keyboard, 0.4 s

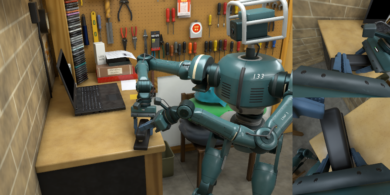R -38 647 1089, -4 96 -29, -99 -1 12, 60. L -38 572 1000, -82 51 27, 32 0 95, 4. Camera 668, -2 40 92, 100 4 0

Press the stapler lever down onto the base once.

R> a8 w2 x15 L> d59 r49 s22 k5 q3 l7 z52
